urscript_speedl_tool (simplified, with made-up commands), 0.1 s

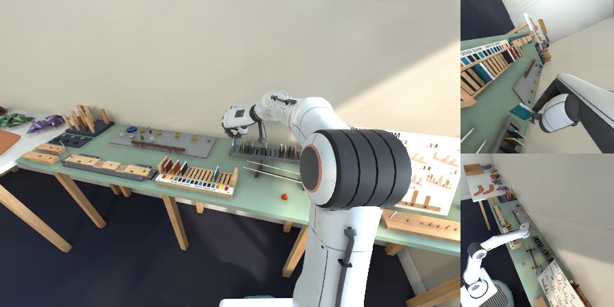R 21 471 726, 2 86 52, -96 -12 24, 0, tips 21 57 176, 24 76 178, 9 64 89, -15 61 79, -31 59 72. Camera 643, 0 62 78, 100 0 0

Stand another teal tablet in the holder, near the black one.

speedl(in_tool([0.136, 0.189, -0.048, 0.05, 0.14, 0.02]), a=5)
rq_move(255)
set_thumb([0.000, 0.000, 0.000])
set_index([0.000, 0.000, 0.000])
set_middle([0.000, 0.000, 0.000])
set_ring([0.000, 0.000, 0.000])
set_little([0.000, 0.000, 0.000])
